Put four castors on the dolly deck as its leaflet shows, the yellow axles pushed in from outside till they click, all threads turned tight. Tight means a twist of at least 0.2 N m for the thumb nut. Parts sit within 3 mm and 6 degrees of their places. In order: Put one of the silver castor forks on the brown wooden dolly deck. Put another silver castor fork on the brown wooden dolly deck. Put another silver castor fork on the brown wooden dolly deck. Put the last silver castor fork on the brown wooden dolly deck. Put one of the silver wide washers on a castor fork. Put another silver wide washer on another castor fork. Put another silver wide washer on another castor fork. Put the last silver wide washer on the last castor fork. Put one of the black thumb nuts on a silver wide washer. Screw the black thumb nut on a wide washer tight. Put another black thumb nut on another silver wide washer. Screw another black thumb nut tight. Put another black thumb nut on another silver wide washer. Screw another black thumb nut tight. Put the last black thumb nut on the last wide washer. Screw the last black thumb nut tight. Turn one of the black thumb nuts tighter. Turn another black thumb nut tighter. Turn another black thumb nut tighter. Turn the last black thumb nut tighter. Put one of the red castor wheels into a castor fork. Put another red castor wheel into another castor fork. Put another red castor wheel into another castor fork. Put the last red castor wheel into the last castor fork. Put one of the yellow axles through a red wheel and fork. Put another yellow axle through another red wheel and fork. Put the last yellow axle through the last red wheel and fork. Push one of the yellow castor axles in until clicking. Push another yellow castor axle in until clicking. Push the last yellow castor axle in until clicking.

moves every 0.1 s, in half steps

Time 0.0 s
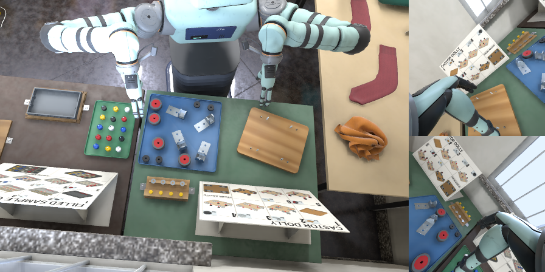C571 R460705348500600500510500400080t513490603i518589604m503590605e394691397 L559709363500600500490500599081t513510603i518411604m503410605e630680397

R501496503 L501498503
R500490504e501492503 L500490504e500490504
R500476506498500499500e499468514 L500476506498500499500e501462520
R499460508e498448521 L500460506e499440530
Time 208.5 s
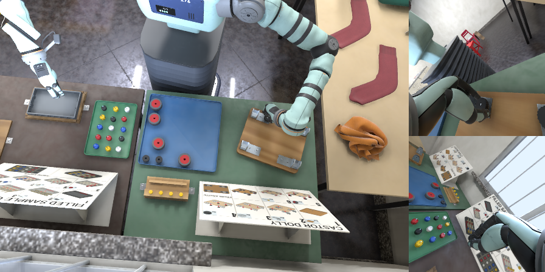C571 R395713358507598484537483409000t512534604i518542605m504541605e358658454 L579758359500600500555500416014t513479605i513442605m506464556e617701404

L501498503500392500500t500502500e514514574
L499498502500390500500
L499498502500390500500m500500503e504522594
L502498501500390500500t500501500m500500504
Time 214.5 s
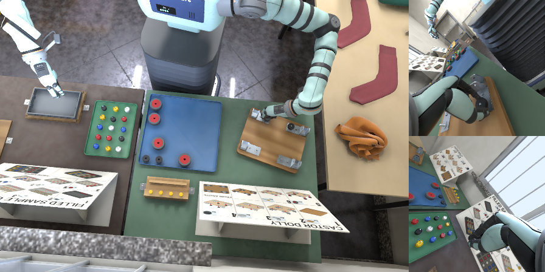C571 R395713358506598484537483409000t512534604i518542605m504541605e358659453 L579758359500600500599500487011t514477604i513443605m506464560e621700422

L497496501500608500500t499497500i500502500m500501500
L499496502500606500500t499500500i500499500m500500501
L499496502501572498500t500501500i500498500
L499496502501528498500t500502500i500498500
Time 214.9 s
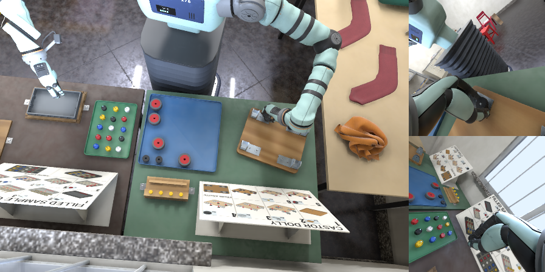C571 R395713358506598484537483409000t512534604i518542605m504541605e358659453 L579758359500600500567500426013t515478605i513442605m506464560e618698405

Lt500502500i500497500
Li500498500
Li500499500
L501498503t499501500m500500501
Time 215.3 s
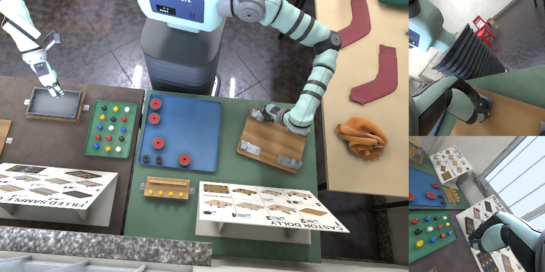C571 R395712358506598484537483409000t512534604i518542605m504541605e358659454 L579758359500600500565500424016t515480605i513439605m506464560e618698405

L501498503500498500500
L501496503500464500500t499501500m500500502
L501496503500420500500t499501500e513508561
L500498504500398500500
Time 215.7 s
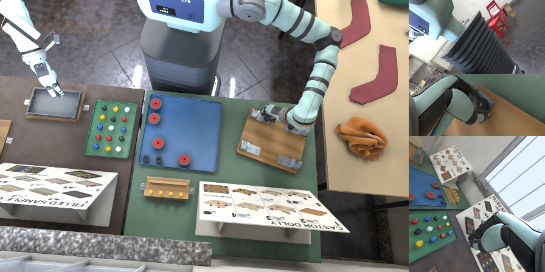C571 R395713358507598484537483409000t512534604i518542605m504541605e358659454 L579758359500600500585500447017t514481605i513439605m506464562e620699411

L500498504500392500500
L501498503500392500500
L500498500498394499500t500497500i500502500e496514593
L500498500498394499500
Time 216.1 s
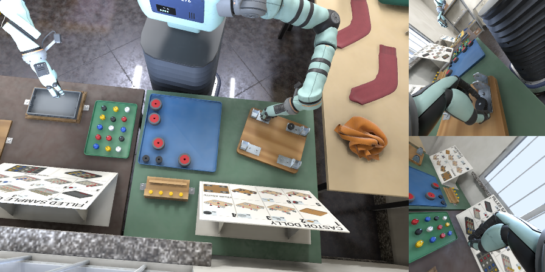C571 R395712358506598484537483409000t512534604i518542605m504541605e358659453 L579758360501600501597499526017t513481605i513440605m506464562e621701431

L499496502497398501500t500493499i501506499m500500499e489506577
L499496502497458501500t500497500i500504500m499500500
L499498502497534501500t500497499i500504499
L500498500500572500500t500494498i500507498m500500498
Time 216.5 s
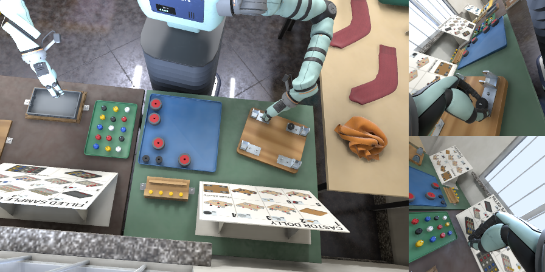C571 R395712358506598484537483409000t512534604i518542605m504541605e358659453 L579758360500600500585500552012t513477605i513442606m505464562e621700438

L500498500500582500500t500495499i501506499
L499498502500584500500t499498500i500502500m500500499e502500430
L501496503500582500500t499501501i500499501m500500501
L501496503500554500500t499502500i500498500
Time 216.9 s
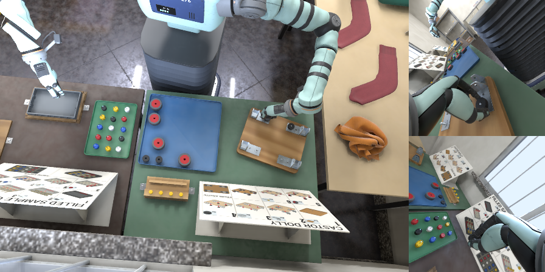C571 R395712358506598484537483409000t512534604i518542605m504541605e358659453 L579758359500600499600500493012t514477605i513442606m505464561e621699423

L499496502502520501500t499503500i500498500
L499496502i500497500m500500501
Lt500502500i500498500
L499496502t500501500i500501500
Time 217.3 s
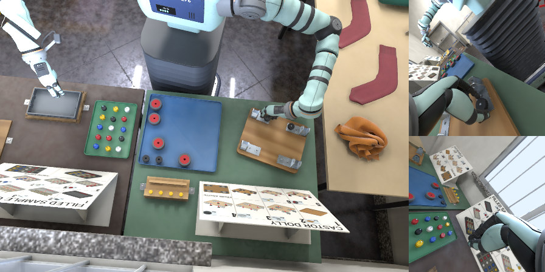C571 R395712358506598484537483409000t512534604i518542605m504541605e358659453 L579758359500600500599501484017t513480605i513439606m505464562e621699421

L496478500t500506500i500496500
L486454497i500496500
L462448487500502500500
L437456475500504500500
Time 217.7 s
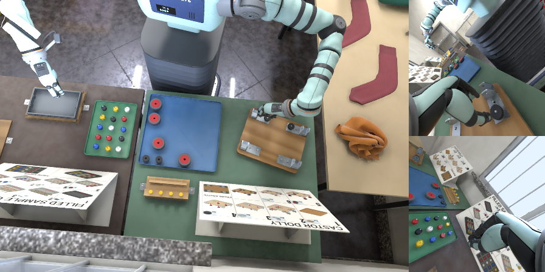C571 R395712358506598484537483409000t512534604i518542605m504541605e358659453 L573749357500600500598500483024t513485605i513435606m505464562e622695418

L417472465500504500500
L406488461500504500500
L401494461499506502500
L401496461
